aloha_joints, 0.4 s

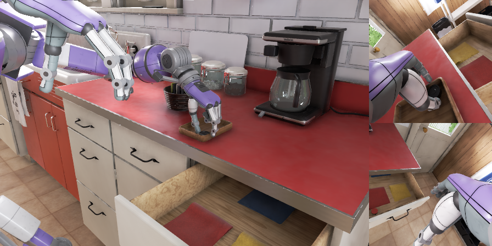R joints 147 74 -76 131 -91 100 -117, 401 -263 1155, 0 0 -100, 99 -15 0, 96, tips 15 -12 123, 21 106 124, 4 106 125, -13 107 122. L joints 91 38 -57 95 66 -61 3, 601 81 933, 9 -8 -99, -71 69 -12, 25, tips 15 -19 124, 15 -74 125, 6 -43 74, -10 -40 66. Torso joints 395. Camera 534 -654 1260, 1 92 -38, 100 -1 0
[1.586, 0.669, -0.995, 1.652, 1.158, -1.073, 0.059, 0.26, 0.015, -0.019, 0.124, 0.015, -0.074, 0.125, 0.006, -0.043, 0.074, -0.010, -0.040, 0.066, 2.571, 1.296, -1.326, 2.286, -1.584, 1.750, -2.036, 1.00, 0.015, -0.012, 0.123, 0.021, 0.106, 0.124, 0.004, 0.106, 0.125, -0.013, 0.107, 0.122, 0.395]

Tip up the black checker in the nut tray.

[1.624, 0.630, -1.018, 1.601, 1.167, -1.140, 0.054, 0.26, 0.014, -0.019, 0.124, 0.015, -0.074, 0.125, 0.006, -0.043, 0.074, -0.010, -0.040, 0.066, 2.571, 1.296, -1.326, 2.285, -1.585, 1.750, -2.037, 1.00, 0.015, -0.012, 0.123, 0.021, 0.106, 0.124, 0.004, 0.106, 0.125, -0.013, 0.107, 0.122, 0.395]
